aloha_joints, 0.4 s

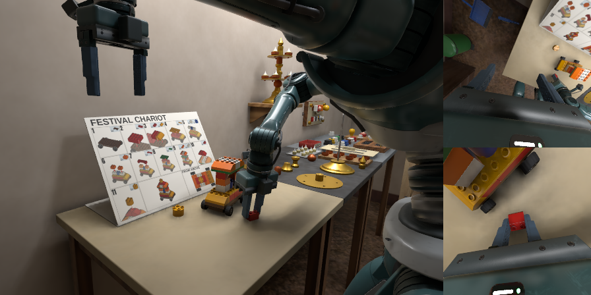R joints 81 9 -118 105 -116 69 123, 347 -3 20, 15 -5 -99, -30 -95 0, 30. L joints 106 65 -86 104 -79 106 51, 423 332 344, 1 0 -100, 19 -98 0, 88. Torso joints 424. Base. Camera -24 586 346, 62 -76 -21, -77 -64 3
[1.855, 1.141, -1.495, 1.813, -1.376, 1.858, 0.898, 0.80, 1.413, 0.153, -2.064, 1.828, -2.029, 1.207, 2.152, 0.28, 0.424, 0.000, 0.000, 0.000]

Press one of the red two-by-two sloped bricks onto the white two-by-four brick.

[1.855, 1.142, -1.495, 1.813, -1.377, 1.858, 0.898, 0.80, 1.519, 0.179, -1.996, 1.918, -1.924, 1.267, 2.147, 0.01, 0.424, 0.000, 0.000, 0.000]
